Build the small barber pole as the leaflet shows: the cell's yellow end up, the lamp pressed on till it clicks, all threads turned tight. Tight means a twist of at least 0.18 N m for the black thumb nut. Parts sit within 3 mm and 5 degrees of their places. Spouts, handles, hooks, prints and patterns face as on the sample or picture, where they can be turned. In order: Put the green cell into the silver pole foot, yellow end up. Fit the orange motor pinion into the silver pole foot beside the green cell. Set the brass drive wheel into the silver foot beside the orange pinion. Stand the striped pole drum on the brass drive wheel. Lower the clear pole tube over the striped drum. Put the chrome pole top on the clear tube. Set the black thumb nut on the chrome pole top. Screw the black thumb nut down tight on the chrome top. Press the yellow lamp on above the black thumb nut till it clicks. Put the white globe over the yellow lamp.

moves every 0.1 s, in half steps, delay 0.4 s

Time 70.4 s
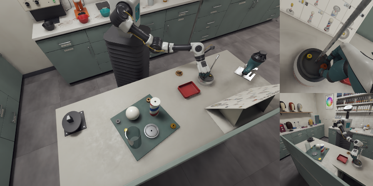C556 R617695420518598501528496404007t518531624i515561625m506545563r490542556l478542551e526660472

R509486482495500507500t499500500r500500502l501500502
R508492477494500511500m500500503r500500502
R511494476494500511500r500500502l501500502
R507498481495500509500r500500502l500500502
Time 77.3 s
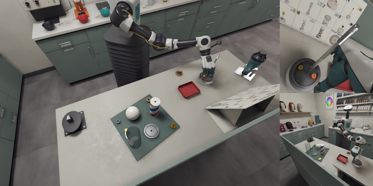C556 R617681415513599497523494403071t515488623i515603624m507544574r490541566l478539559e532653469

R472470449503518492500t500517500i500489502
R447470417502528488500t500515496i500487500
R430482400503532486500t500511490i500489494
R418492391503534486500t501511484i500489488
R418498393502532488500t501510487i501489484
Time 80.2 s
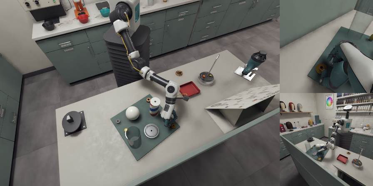C556 R546700327536587465430500428016t517525606i517568608m506544574r490540566l478539560e492663422

R507516494
R516532487
R514526490
hold
R499496504
hold
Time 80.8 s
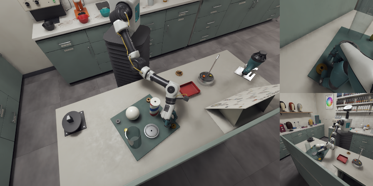C556 R546701326535587465430500428017t517524606i517569608m506544574r490540567l478539560e493663422

hold
hold
hold
hold
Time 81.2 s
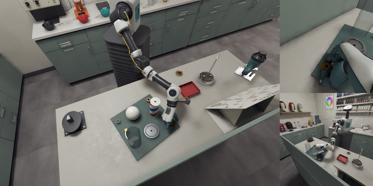C556 R548705324535587465430500428017t517524606i517569608m506544574r490540567l478539560e497660422

hold
R499494504t500510500i500495500
R498494506499498497500t500505500
Ri500495500
R499496504500500500500t501500500i501495500
Ri501495500
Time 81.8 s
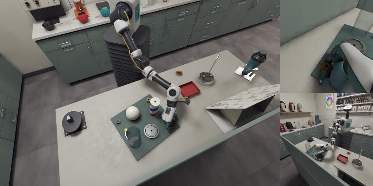C556 R548705324535587465430500428017t517525606i517569608m506544574r490540567l478539560e497660422

Rt500502500i501495500
Rt499504500i500495500
Rt500504500i500501500
Rt500500499i500498499r500500499
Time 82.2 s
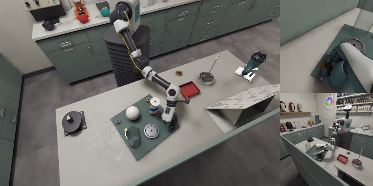C556 R548705325536587465431500428008t518530607i518562608m506544574r490540567l478539560e496661422

Rt501503497i501495497m500500498r500500498l501500498
Rt501505497i502492496m500500497r500500497
Rt501507497i502492496m500500497r500500497l501500497
Rt500508496i501491495m500500497r500500497
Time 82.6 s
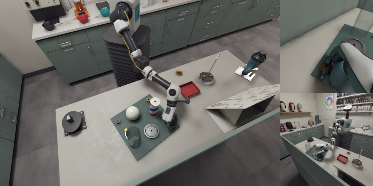C556 R548705325536587465431500428004t517532607i518560608m506544574r490540567l478539560e497661422

Rm500500497r500500497l501500497
Rm500500497r500500497
hold
Rm500500497r500500497l500500498
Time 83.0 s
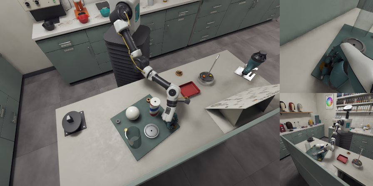C556 R548705325536587465431500428004t518532607i519559608m506544571r490540563l479539557e497661422

R499478504
R502448505500498500500m500500497r500501498l500500498
R519414513498490499500
R542396530500476500500
R565392549500466500500i502491496m500501498r499501499l500501499
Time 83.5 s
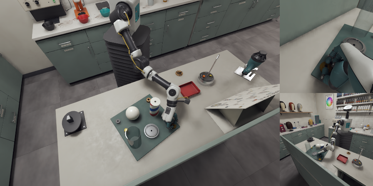C556 R548705325536587465431500428004t518532607i518559608m506544567r490540560l479540554e497661422

R577400564500460500500
R582410579500454500500
R581416587500452500500i501491495r500501499l500501499
R575422591500452500500
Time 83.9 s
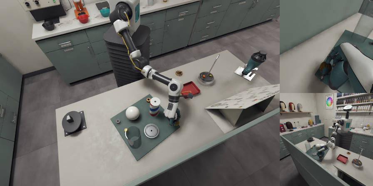C556 R552692327539586468436500423004t517532607i518559608m506544564r491541558l479539552e495661421

R574424595501452498500
R572426601501452498500
R567428603500452500500
R567428608500450500500
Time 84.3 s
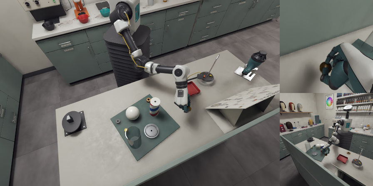C556 R569674342546587481462500407005t517532607i519559609m506545562r490541557l478541551e498662424

R567430608500450500500
R567434608501450498500
R566436609501450498500
R569442608500450500500
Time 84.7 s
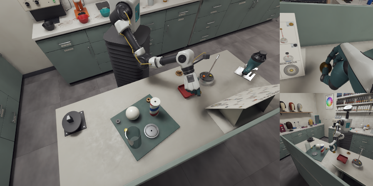C556 R583660362550587497494500400005t517532607i518559609m506545562r490542556l478541551e505661430

R575446610500450500500
R579458610500448500500
R580472606500448500500
R571488592500456500500
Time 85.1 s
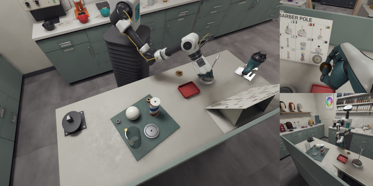C556 R597647384548586514529500404005t517532607i518559609m506545562r490542556l478541551e516657437

R553502570500470500500
R532508546501484498500
R511506521501494498500
hold
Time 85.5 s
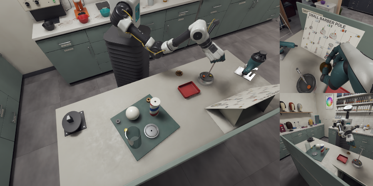C556 R613639407539587530561500421005t517532607i518559609m506545562r490542556l478541551e528649446

hold
hold
hold
hold
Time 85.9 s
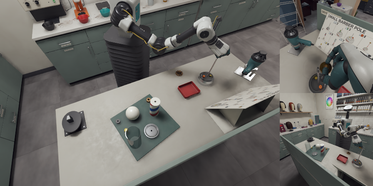C556 R621640417535587536572500431005t517532607i518559609m506545562r490542556l478541551e531647451

R510496514
R519498524
R522500527
R517502523
R510500514
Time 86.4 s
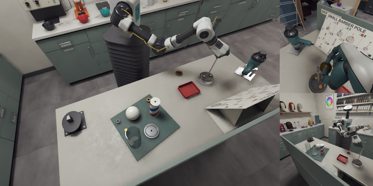C556 R621640417535586536572500431005t517532607i518559609m506545562r490542556l478541551e531647450

hold
hold
hold
hold
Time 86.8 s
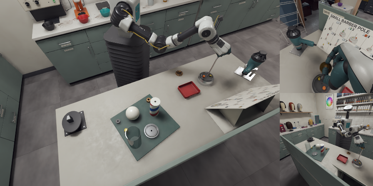C556 R625641421535586536572500431005t517532607i518559609m506545562r490542556l478541551e533646454

hold
R499500504
R497504503
R497508503
R497506501
R499506502
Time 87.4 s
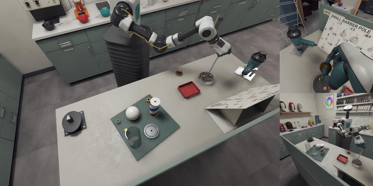C556 R625641421535586536572500431005t517532607i518559609m506545562r490542556l478541551e533645454

R499506504
R499508504
R499510504
hold
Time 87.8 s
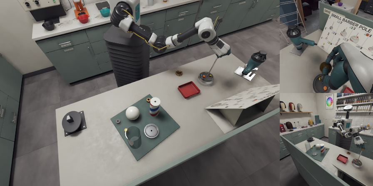C556 R625643421535586536572500431005t517532607i518559609m506545562r490542556l478541551e533647455

hold
hold
hold
R497520503
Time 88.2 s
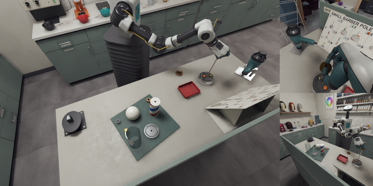C556 R625646421535586536572500431005t517532607i518559609m506545562r490542556l478541551e532648455

R497546503
R497570503
R499576502
R499584502
R497584503
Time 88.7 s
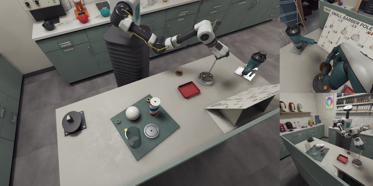C556 R625648421535586536572500431005t517532607i518559609m506545562r490542556l478541551e532649455

R497582503
R499584504
R499584502
R499582502
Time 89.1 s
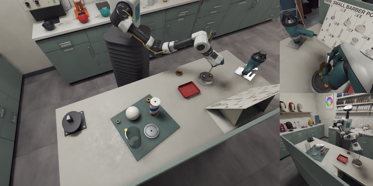C556 R625665421535586536572500431005t517532607i518559609m506545562r490542556l478541551e527656456

R497572501
R497556503
R497530503
hold
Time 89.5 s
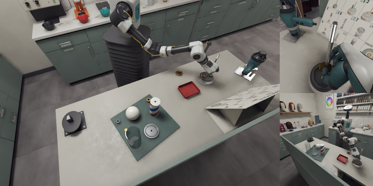C556 R625682421535586536572500431005t517532607i518559609m506545562r490542556l478541551e522662458

R499496502
hold
hold
R499498502
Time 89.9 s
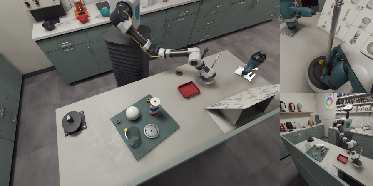C556 R625693421535586536572500431005t517532607i518559609m506545562r490542556l478541551e520665459

R499502502
R499506504
R499508504
R499508504
R499506502
R497506501
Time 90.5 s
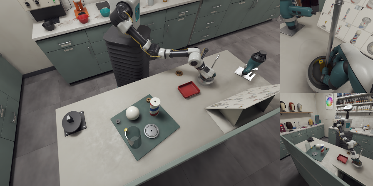C556 R625693421535586536572500431005t517532607i518559609m506545562r490542556l478541551e520665458

R497508501
R499506504
R499496502
hold
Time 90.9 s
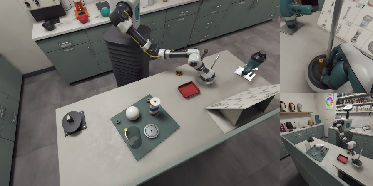C556 R625696421535586536572500431005t517532607i518559609m506545562r490542556l478541551e520665459

R499496502
hold
hold
hold
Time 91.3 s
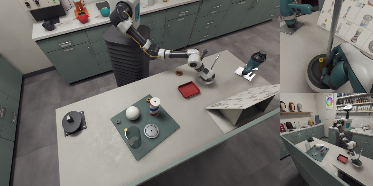C556 R625696421535586536572500431005t517532607i518559609m506545562r490542556l478541551e520665459

Rt500507496r500501500
R499494504t500503499i501496498
Rt500499500i500501500r500499500
Rt500497500i500503500r500499500
Rt500495501i499505500
Rt500496500i499507500m500499504r500499502l500499502
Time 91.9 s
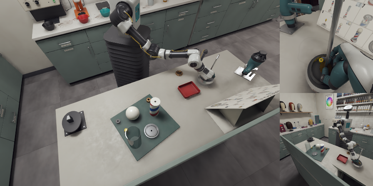C556 R625696421535586536572500431005t517532607i518559609m506545562r490542556l478541551e520665459

Rt500498499i499505499m500498507r500499506l501498505
Rm500498507l500499504
Rm500500506
Rm500501505r500500502l500500502
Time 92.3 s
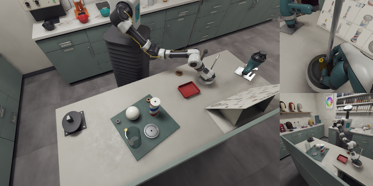C556 R625696421535586536572500431011t517528608i518563609m506545563r490542556l478541551e520665459

Rr500500502
Rr500500502
Rr500500502l500500502
Rr500500502
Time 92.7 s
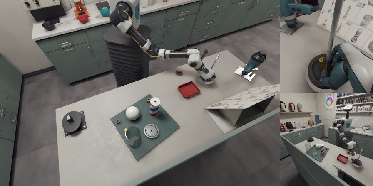C556 R625696421535586536572500431013t517527606i517567608m506543571r490541562l478540555e520665459

hold
R489484494500502500500t499489501i499512500l501500501
R473460480501506498500t498483510i498520514
R450440462504520495500t498478516i498527517
R424434453508540490500t500479514i499518512
R400438453509554486500t500488507
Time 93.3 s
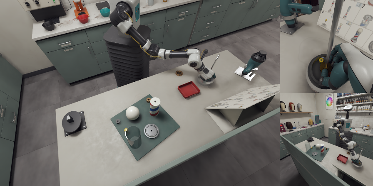C556 R625696421535586536572500431014t517526607i517568608m506544574r490540566l478540559e520665459

R386446456511562483500t499495502
R377454459509564482500t499498500
R371462463507566481500
R367466466503566480500t500499500
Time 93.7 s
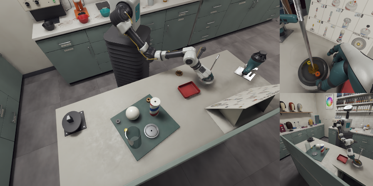C556 R614685413546583531558499418056t516500623i515597625m506544574r490540566l479539559e513670457

R362468469502568477500
R364472470499568478500
R364476470497570480500
R367478466493572478500
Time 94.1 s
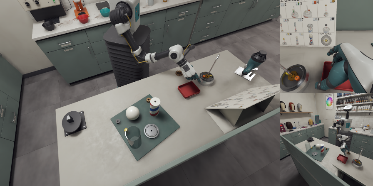C556 R590676404566575511517500401059t515497624i515597625m506544574r490540566l479539559e497681459

R371480463490570479500
R373486458488568481500
R375490452485568482500
R380494443483568483500
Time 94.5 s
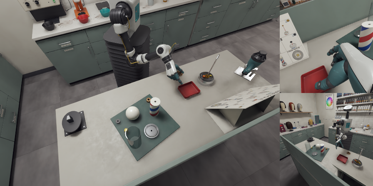C556 R563671396573564476469500405059t515496624i515597625m506544574r490540566l479539559e480687463

R385500435481568487500
R401508421481564489500
R420516409482558491500
R448518409485546495500
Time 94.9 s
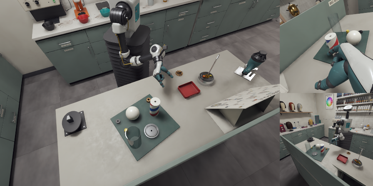C556 R537668386561550439430500429059t515496624i515597625m506544574r490540566l479539559e466689460

R477518423491530497500
R497514450496514499500
hold
hold
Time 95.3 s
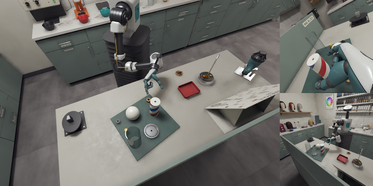C556 R517670368534537414407500463059t515496624i515597625m506544574r490540566l479539559e457684445

hold
R499498502
hold
Rt500499500i502502500m500500504
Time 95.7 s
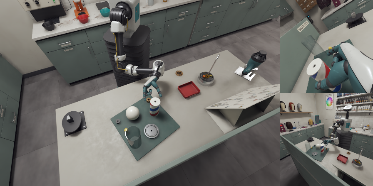C556 R515672359526534410404500472059t515496624i515597625m506544574r490540566l479539559e459681437

Rt500496500i504505500m499505523
R501496503t500494499i507507499m498525542
Rt500493499i507506499m498549542
Rm498554525
Rm503534507
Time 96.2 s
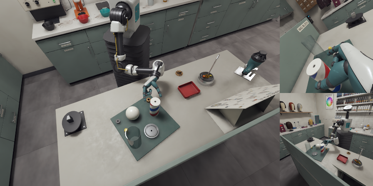C556 R515673359526535410404500472059t515496624i515598625m506543575r490540566l479539559e458681437

Rm503517500
hold
hold
Rm500501500
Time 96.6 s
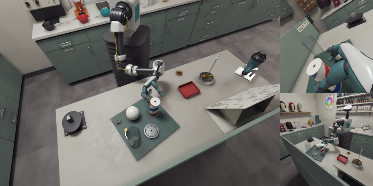C556 R515672359526535410404500472095t515488623i523606624m504589625r490540566l479539559e459681437

hold
R503500497t500508501i500495501m500495500
R507508481
R512514468498502499500i500494501m500495500
R513514464t500503501i500498500m500499500
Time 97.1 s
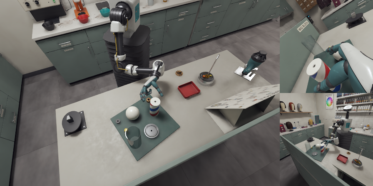C556 R515672359526535410404500472096t515488623i524606624m507606625r490540566l479539559e459681437

R511510470t500500501i500498500m500497500
R506502483i500499500
hold
hold
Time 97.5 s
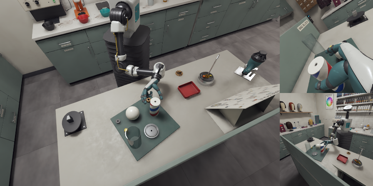C556 R517675354525534409404500473089t515496624i524599626m507601625r490540566l479539559e460680436

Ri500498500m500497500
R498496506501498503500t500510499i500489500m500488500
Ri500489500m500488500
Rt500509499i500489500m500488500
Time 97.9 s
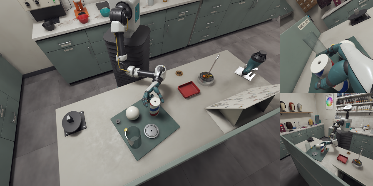C556 R518676351525534409404500473088t515496625i523598626m507598625r490540566l479539559e462679435

Rt500511500i500489500m500488500
Rt500513500i500489500m500489500
Rt500511500i500496500m500495500
Rt500503500i500499500m500499500
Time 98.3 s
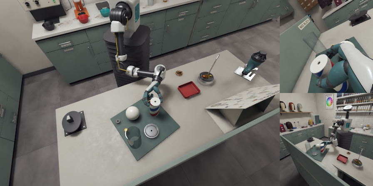C556 R517676351526535410404499472067t515505624i523587626m506587625r490540566l479539559e461679435

Rt501509499i500496499m500495498r500500498l500500499
Rt501516499i499492499m499492498r500500497l500500497
Rt501518498i499492499m499491498
Rt501519498i499491499m500490498r500500497l501500498
Rr500500497l501501498
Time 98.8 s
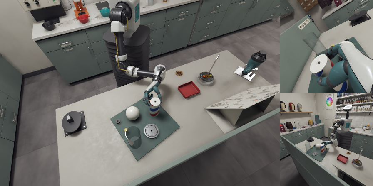C556 R517676351526535410404499472055t515510625i524580626m507580626r490540566l479539559e461679435

Rl501501498
Rt500519498r500500497l500500498
Rl500500498
Rr500501497l500500498
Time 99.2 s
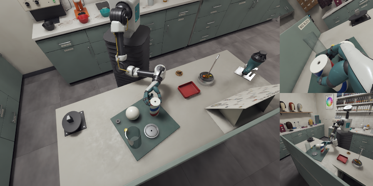C556 R517676351526535410404499472053t515511624i523579625m506579625r490540562l479540556e462679435

hold
Rl500501498
R502498501r499501499
hold
R501498503
Rr500501499
hold
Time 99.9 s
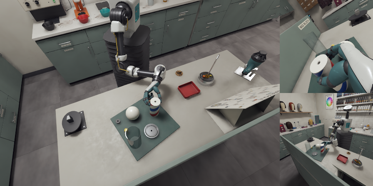C556 R517676351526535410404499472053t515511625i524579625m507579625r491541557l479541552e462679435

hold
R503468503500496500500
R511434506500488500500
R531404514500474500500
R553392524500460500500
R572390535500450500500
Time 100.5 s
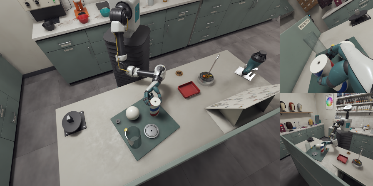C556 R518676351526535410404499472053t515511625i524579625m507579625r490543556l478541551e462679435

R581396540498446499500
R589402543499444497500
R589410543501444498500
R592412546500442500500
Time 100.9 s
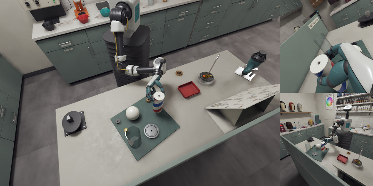C556 R524660353540535415410499457053t515511625i524579625m507579625r490543556l478541551e461676430

R593416549500440500500
R596418552500440500500
R595422554500442500500
R598424559501442498500t502519498
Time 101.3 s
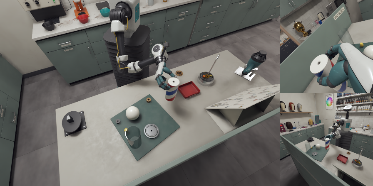C556 R542641362569535437433500426053t515511625i524579625m507579625r490543556l478541551e466674427

R599428562501444498500
R600430564501444498500
R602436565500444500500
R603440568500444500500
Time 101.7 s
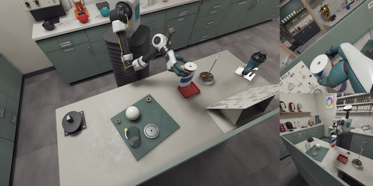C556 R562625373589535470468500405053t515511625i524579625m507579625r490543556l478541551e479671425

R605446573500446500500
R606452577502448501500
R607462580502448501500
R607476580502450501500
